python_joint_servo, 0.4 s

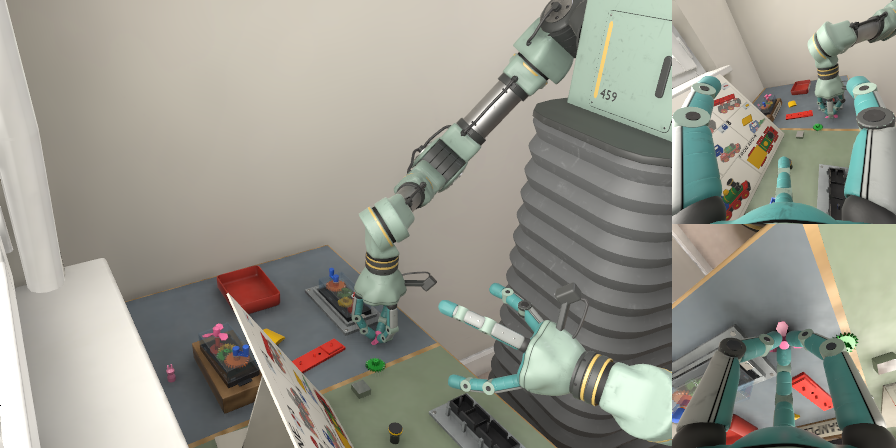R joints 34 16 -50 81 72 -114 42, 475 -120 17, 0 0 -100, 79 61 0, 6, tips 0 -11 146, 10 5 146, -9 5 146. L joints 37 58 -74 97 1 35 136, 483 156 232, 44 -90 -7, -87 -44 23, 142, tips 0 82 147, 71 -41 147, -71 -41 147. Torso joints 447. Base. Camera 895 666 723, -34 -81 -47, -92 38 1
right.servo_j([0.591, 0.282, -0.869, 1.405, 1.261, -1.982, 0.739])
right.gripper.move(0.006)
right.move_thumb(0.000, -0.011, 0.146)
right.move_index(0.010, 0.005, 0.146)
right.move_middle(-0.009, 0.005, 0.146)
left.servo_j([0.648, 1.016, -1.289, 1.696, 0.026, 0.605, 2.379])
left.gripper.move(0.142)
left.move_thumb(0.000, 0.082, 0.147)
left.move_index(0.071, -0.041, 0.147)
left.move_middle(-0.071, -0.041, 0.147)
torso.move(0.447)
base.move(0.000, 0.000, 0.000)

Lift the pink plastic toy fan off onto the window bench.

right.servo_j([0.588, 0.281, -0.869, 1.401, 1.250, -1.968, 0.731])
right.gripper.move(0.000)
right.move_thumb(0.000, -0.001, 0.140)
right.move_index(-0.004, -0.002, 0.138)
right.move_middle(0.004, -0.003, 0.138)
left.servo_j([0.648, 1.016, -1.289, 1.695, 0.026, 0.605, 2.378])
